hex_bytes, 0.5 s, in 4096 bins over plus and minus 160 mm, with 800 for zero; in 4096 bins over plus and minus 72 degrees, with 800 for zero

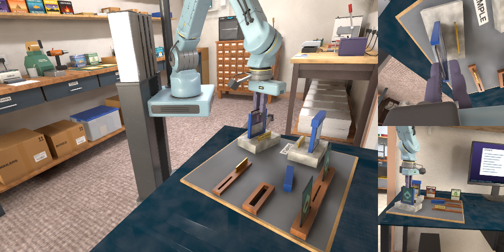R 203 225 638, 0 100 0, 54 0 -84, 12. Base. Camera 359, -3 40 92, 100 7 0

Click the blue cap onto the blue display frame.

6D79D678080486E764834800800800
